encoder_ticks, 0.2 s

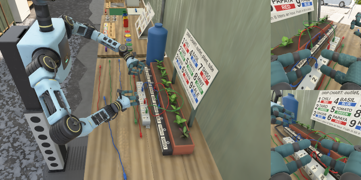R joints 38 57 -87 110 89 33 39, 486 -79 170, 75 66 -1, 64 -73 24, 17, tips 19 -17 109, 19 17 109, -19 17 109, -19 -17 109. L joints 33 58 -57 98 127 -23 18, 539 132 166, 50 -79 -36, -84 -54 2, 17, tips 19 16 109, 19 -17 109, -19 -17 109, -19 17 109. Torso joints 789. Base. Camera 376 -958 926, 9 77 -63, 100 -9 3
2484,2696,1061,3299,3056,2421,2497,17,19,-17,109,19,17,109,-19,17,109,-19,-17,109,2425,2705,1404,3166,3489,1785,2253,17,19,16,109,19,-17,109,-19,-17,109,-19,17,109,789,0,0,2048

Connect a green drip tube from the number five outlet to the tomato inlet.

2614,2705,962,3255,2775,2321,2680,17,19,-17,109,19,17,109,-19,17,109,-19,-17,109,2399,2787,1474,3102,3522,1551,2111,17,19,16,109,19,-17,109,-19,-16,109,-19,17,109,789,0,0,2048
